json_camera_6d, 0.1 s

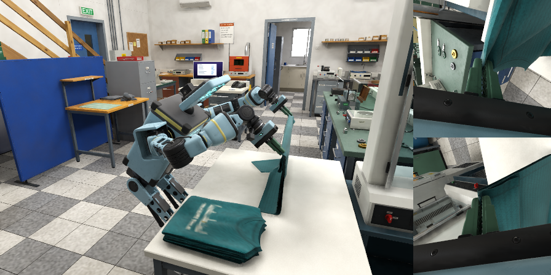R 301 55 1060, 71 71 -4, -62 64 46, 4. L 515 -140 1620, 72 69 -3, -61 65 46, 4. Base. Camera 696, -1 -95 -32
{"right": {"position": [0.301, 0.055, 1.060], "rotation": [-0.348, 0.296, -0.889, -0.617, 0.641, 0.455], "gripper": 0.004}, "left": {"position": [0.515, -0.140, 1.620], "rotation": [-0.337, 0.308, -0.890, -0.608, 0.650, 0.456], "gripper": 0.004}, "base": [0.000, 0.000, 0.000]}

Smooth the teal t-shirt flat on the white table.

{"right": {"position": [0.310, 0.065, 1.060], "rotation": [-0.348, 0.296, -0.889, -0.620, 0.639, 0.456], "gripper": 0.000}, "left": {"position": [0.524, -0.129, 1.619], "rotation": [-0.338, 0.308, -0.889, -0.613, 0.645, 0.456], "gripper": 0.000}, "base": [0.000, 0.000, 0.000]}
